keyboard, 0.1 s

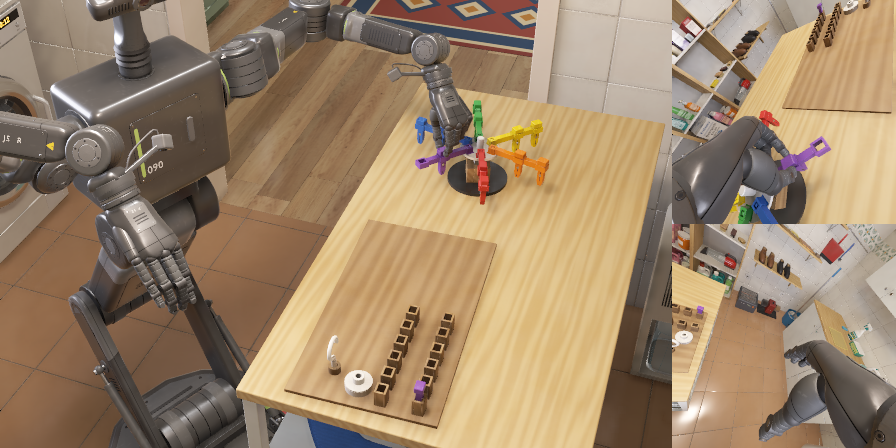R -291 973 1074, 0 100 0, 68 0 -73, 96, tips 15 -12 123, 21 106 124, 4 106 125, -13 107 122, -28 104 102. L 202 1231 1774, -3 100 2, -45 -3 89, 7, tips 16 -31 124, 16 -61 125, 7 -45 63, -10 -43 56, -22 -42 51. Base. Camera 1352, -2 63 78, 100 3 0

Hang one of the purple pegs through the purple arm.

L> r7 s1 z2 thumb 0 1 0 index 0 -2 0
